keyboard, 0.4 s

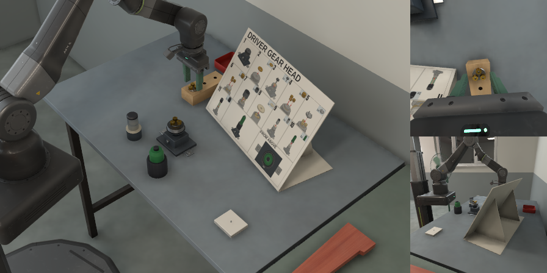R -38 1173 1556, 1 100 0, -64 0 77, 52. Base. Camera 2022, 0 67 74, 100 0 0

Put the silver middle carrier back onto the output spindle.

> f13 w1
